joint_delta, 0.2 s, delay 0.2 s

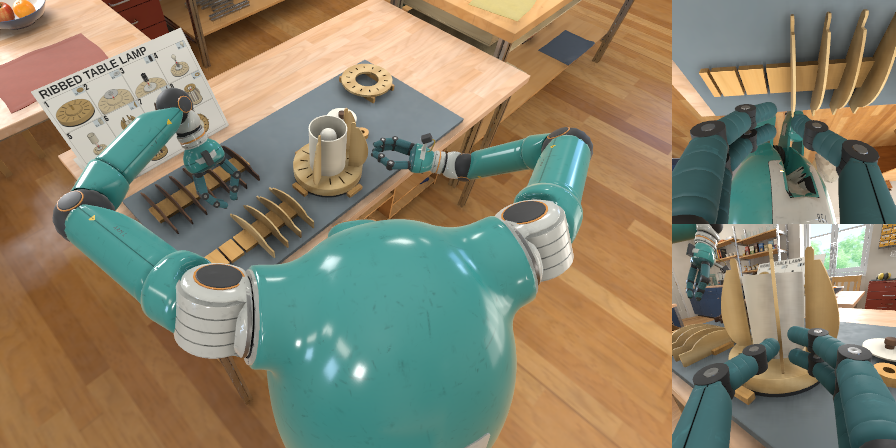R joints 68 63 -102 78 -130 -57 -63, 540 -184 114, 44 90 3, 90 -44 -2, 7, tips 0 -13 146, 12 11 147, -12 11 146. L joints 72 58 -55 83 -73 101 -26, 444 224 147, -39 -25 -88, 42 -91 7, 13, tips 0 15 146, 12 -15 147, -12 -15 147. Torso joints 474. Base. Camera -249 160 953, 56 -17 -81, -25 -97 2

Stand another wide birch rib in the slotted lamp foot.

R596712468781659781638505t500498500i500503500m500502501 L508412437427450505560499t500500500i500500500m500500500 T501 B500500500
